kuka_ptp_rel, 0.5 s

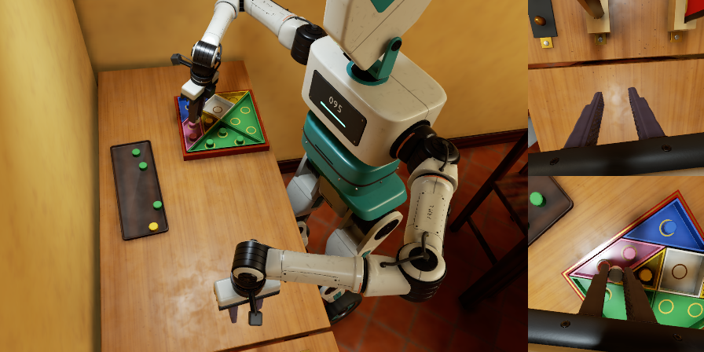R joints 97 85 -101 130 -102 89 -72, 343 -389 104, 9 -15 -99, -88 -47 -1, 23. L joints 96 40 -100 81 -84 85 -64, 540 250 118, 0 0 -100, 97 -24 0, 40. Torso joints 371. Base. Camera 763 540 1096, -38 -49 -79, -84 53 8

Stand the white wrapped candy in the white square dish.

R: PTP_REL {A1 1.76, A2 23.39, A3 -5.15, A4 8.38, A5 -5.61, A6 0.27, A7 -1.36}
R: GRIP(0.0)
L: PTP_REL {A1 -0.01, A2 -0.03, A3 0.01, A4 -0.08, A5 0.02, A6 0.02, A7 -0.06}
